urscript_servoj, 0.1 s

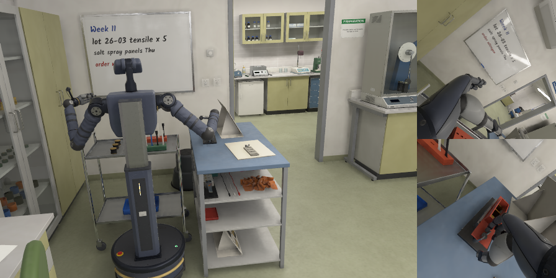R joints -27 44 42 105 65 -70 -22, 368 -543 925, 0 0 -100, 100 7 0, 30, tips 15 16 124, 16 79 125, 7 43 74, -10 40 66, -21 39 59. L joints 16 32 32 118 85 -66 67, 507 327 1280, 36 -93 8, -93 -35 4, 96, tips 15 12 123, 21 -106 124, 4 -106 125, -13 -107 122, -28 -104 102. Torso joints 768. Base. Camera -1978 -176 1661, 94 -14 -31, -16 -99 -4
servoj([-0.4693, 0.7614, 0.7316, 1.8400, 1.1331, -1.2151, -0.3796]) # right
rq_move(176) # right
set_thumb([0.015, 0.016, 0.124]) # right
set_index([0.016, 0.079, 0.125]) # right
set_middle([0.007, 0.043, 0.074]) # right
set_ring([-0.010, 0.040, 0.066]) # right
set_little([-0.021, 0.039, 0.059]) # right
servoj([0.2770, 0.5527, 0.5642, 2.0561, 1.4765, -1.1509, 1.1758]) # left
rq_move(0) # left
set_thumb([0.015, 0.012, 0.123]) # left
set_index([0.021, -0.106, 0.124]) # left
set_middle([0.004, -0.106, 0.125]) # left
set_ring([-0.013, -0.107, 0.122]) # left
set_little([-0.028, -0.104, 0.102]) # left
set_torso([0.768])
set_base([0.000, 0.000, 0.0000])

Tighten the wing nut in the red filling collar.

servoj([-0.4520, 0.7685, 0.7070, 1.8468, 1.1155, -1.2122, -0.3528]) # right
set_index([0.015, 0.079, 0.125]) # right
set_middle([0.007, 0.043, 0.073]) # right
servoj([0.2762, 0.5527, 0.5662, 2.0549, 1.4786, -1.1516, 1.1739]) # left
set_base([0.000, 0.000, -0.0004])
